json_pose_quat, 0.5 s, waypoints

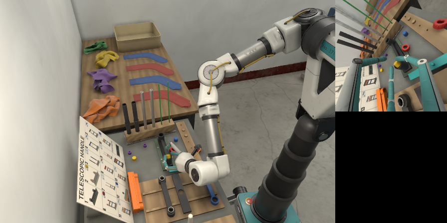R 553 -107 95, 36 -78 -51, -24 45 -86, 29, tips 0 -22 199, 18 11 199, -18 11 199. Base. Camera 610 594 951, -6 -76 -65, -100 10 -2
{"arm": {"position": [0.553, -0.107, 0.095], "rotation": [0.099, -0.198, 0.845, -0.486], "gripper": 0.029, "thumb": [0.000, -0.022, 0.199], "index": [0.018, 0.011, 0.199], "middle": [-0.018, 0.011, 0.199]}, "base": [0.000, 0.000, 0.000]}

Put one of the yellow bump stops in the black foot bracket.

{"arm": {"position": [0.553, -0.109, 0.090], "rotation": [0.114, -0.190, 0.846, -0.486], "gripper": 0.031, "index": [0.020, 0.011, 0.200], "middle": [-0.019, 0.011, 0.200]}}
